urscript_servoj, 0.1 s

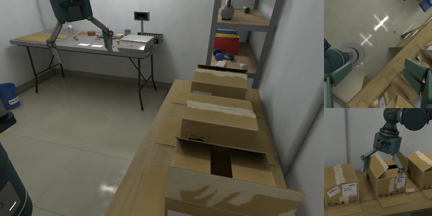R joints -56 -17 115 6 82 101, 268 404 406, 0 17 -99, 71 70 12, 164. Torso joints 168. Camera 728 -236 647, -21 82 -53, 97 26 2
servoj([-0.9771, -0.2895, 2.0078, 0.0962, 1.4319, 1.7571])
rq_move(0)
set_torso([0.168])

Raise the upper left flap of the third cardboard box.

rq_move(62)
